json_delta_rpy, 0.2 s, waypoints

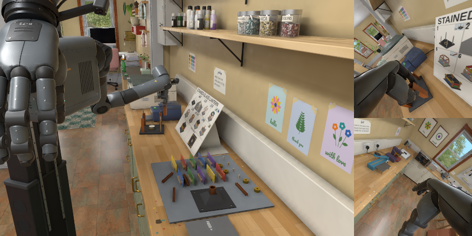R 479 -500 530, -1 0 -100, 50 -87 -1, 96, tips 17 -13 122, 29 106 123, 6 107 125, -18 107 121. L 150 712 208, 0 2 -100, 37 -93 -2, 3, tips 17 -31 123, 24 -58 125, 6 -45 64, -14 -43 57. Base. Camera 740 -762 660, -31 89 -32, 94 33 0

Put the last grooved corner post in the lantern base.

{"right": {"position": {"x": 0.1, "y": -0.2, "z": -0.1}, "thumb": {"thumb_x": -0.1, "thumb_y": 0.1, "thumb_z": 0.0}}, "left": {"position": {"x": -32.8, "y": 23.1, "z": -10.1}, "rotation": {"roll": 0.3, "pitch": 0.6, "yaw": 12.0}, "grip": 0.00, "thumb": {"thumb_x": 4.3, "thumb_y": -16.3, "thumb_z": -5.2}, "index": {"index_x": -1.0, "index_y": 17.6, "index_z": -7.1}, "middle": {"middle_x": 0.0, "middle_y": -0.1, "middle_z": 0.0}, "ring": {"ring_x": 0.1, "ring_y": -0.1, "ring_z": 0.0}}}
